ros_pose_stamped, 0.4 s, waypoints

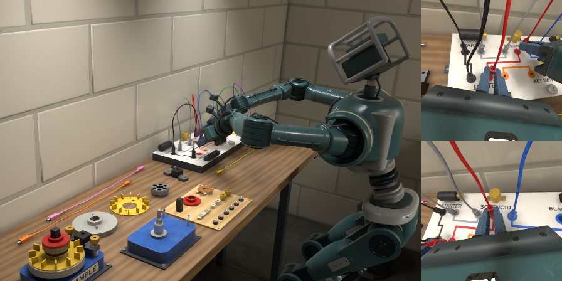R 650 86 893, 73 21 -65, 26 -96 -2, 11. L 574 194 897, 74 -19 -65, -26 -96 -2, 11. Base. Camera -251 1676 1523, 44 -83 -34, -87 -49 6
right_pose: {position: {x: 0.6497, y: 0.0865, z: 0.8929}, orientation: {x: -0.900, y: -0.116, z: -0.414, w: 0.064}}
right_gripper: {position: 0.0106}
left_pose: {position: {x: 0.5743, y: 0.1939, z: 0.8973}, orientation: {x: 0.899, y: -0.125, z: 0.417, w: 0.048}}
left_gripper: {position: 0.0108}
base: {forward: 0.0000, left: 0.0000, turn_left: 0.000}

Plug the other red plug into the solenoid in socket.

right_pose: {position: {x: 0.6511, y: 0.0853, z: 0.8911}, orientation: {x: -0.900, y: -0.116, z: -0.414, w: 0.064}}
right_gripper: {position: 0.0000}
left_pose: {position: {x: 0.5754, y: 0.1939, z: 0.8956}, orientation: {x: 0.899, y: -0.125, z: 0.417, w: 0.048}}
left_gripper: {position: 0.0000}
